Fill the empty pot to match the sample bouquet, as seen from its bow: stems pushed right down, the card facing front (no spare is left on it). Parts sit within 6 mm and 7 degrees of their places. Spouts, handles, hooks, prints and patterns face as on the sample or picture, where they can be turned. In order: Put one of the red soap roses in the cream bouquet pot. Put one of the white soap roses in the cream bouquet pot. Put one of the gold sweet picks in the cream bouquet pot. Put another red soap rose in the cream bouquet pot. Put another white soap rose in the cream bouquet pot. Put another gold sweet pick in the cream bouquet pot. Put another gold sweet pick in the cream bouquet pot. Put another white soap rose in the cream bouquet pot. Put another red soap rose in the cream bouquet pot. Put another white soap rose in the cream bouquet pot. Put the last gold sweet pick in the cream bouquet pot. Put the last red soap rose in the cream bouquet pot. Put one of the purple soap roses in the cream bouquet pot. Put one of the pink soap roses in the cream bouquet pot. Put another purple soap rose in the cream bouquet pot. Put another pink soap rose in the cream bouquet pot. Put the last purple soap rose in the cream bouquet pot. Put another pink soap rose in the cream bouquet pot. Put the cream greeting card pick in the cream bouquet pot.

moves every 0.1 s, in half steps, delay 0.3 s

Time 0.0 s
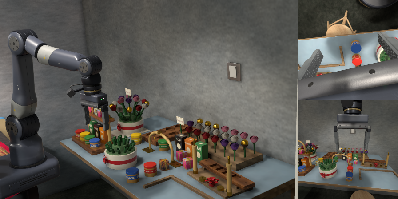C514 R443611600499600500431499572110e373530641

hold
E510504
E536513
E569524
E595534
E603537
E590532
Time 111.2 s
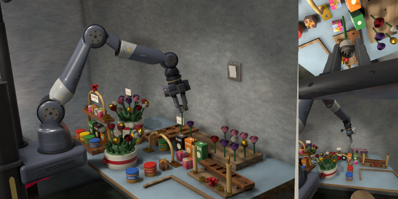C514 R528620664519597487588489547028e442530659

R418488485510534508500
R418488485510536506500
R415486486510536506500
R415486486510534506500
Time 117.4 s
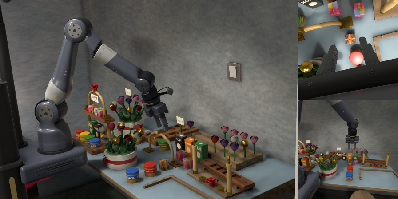C514 R510633647527594521554503416045e429522644

R609502496504514484500
R611504497505514483500
R610508499505514483500
R610512499504514484500
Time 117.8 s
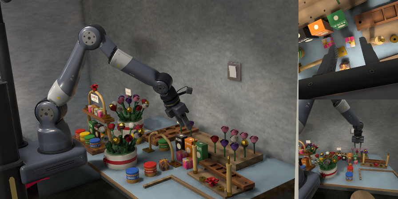C514 R535633646540589521544501410045e442530642

R610518500505514487500
R606526503505512487500
R603536506503510486500
R594542507503510486500
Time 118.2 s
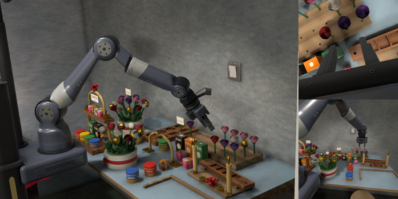C514 R559635645551584519535500406045e455541642

R585548508503510488500
R570548508502508490500
R546538508503504493500
R526524506501502496500
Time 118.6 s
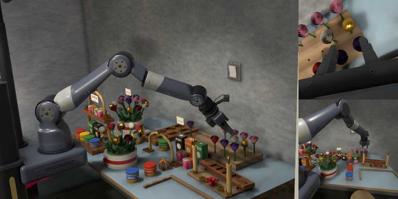C514 R584645646560578516526500403045e472565643

R510508502
hold
R498498499501502498500
hold
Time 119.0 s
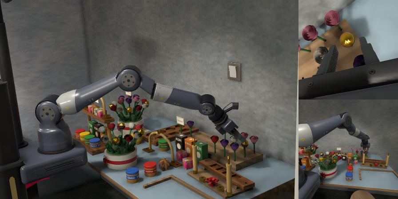C514 R591652648563576516524500403045e476575644

hold
hold
R496498500
R501506503
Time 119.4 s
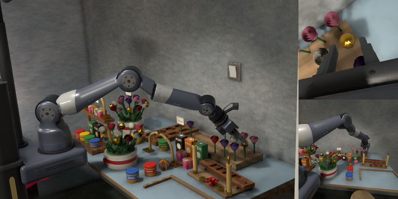C514 R591652648564576516523500403045e476575644

R510520506498498499500
R518530509
R520530508
R517524507
R511514504
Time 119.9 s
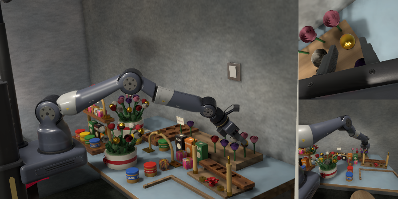C514 R593655649563576515524500403045e477578644

R506504502
hold
hold
R498498499500500500483
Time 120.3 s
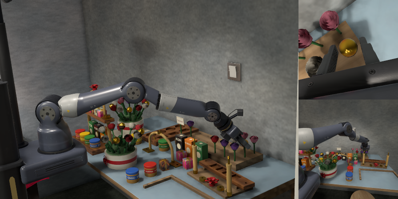C514 R597660650563576515524500403045e479589645

hold
hold
hold
hold
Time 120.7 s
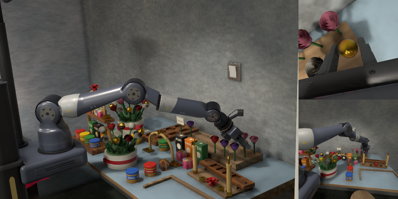C514 R597660650563576515524500403032e479589645

R497498501500500500495
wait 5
R496496499
hold
R496496499
hold
